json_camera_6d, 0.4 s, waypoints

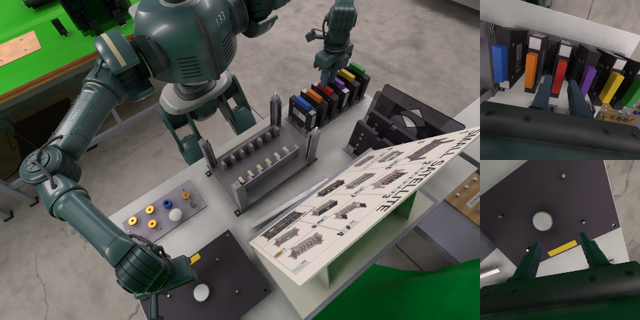R -143 290 610, 11 53 84, -93 34 -9, 62. L 289 -259 855, 11 53 84, 81 -54 23, 27. Base. Camera 763, -11 -53 -84
{"right": {"position": [-0.143, 0.290, 0.610], "rotation": [0.338, 0.778, -0.530, -0.935, 0.344, -0.092], "gripper": 0.062}, "left": {"position": [0.289, -0.259, 0.855], "rotation": [-0.575, -0.659, 0.484, 0.811, -0.538, 0.231], "gripper": 0.027}, "base": [0.000, 0.000, 0.000]}

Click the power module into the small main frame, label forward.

{"right": {"position": [-0.143, 0.290, 0.610], "rotation": [0.338, 0.778, -0.530, -0.935, 0.344, -0.091], "gripper": 0.062}, "left": {"position": [0.290, -0.245, 0.876], "rotation": [-0.569, -0.664, 0.486, 0.815, -0.533, 0.226], "gripper": 0.027}, "base": [0.000, 0.000, 0.000]}
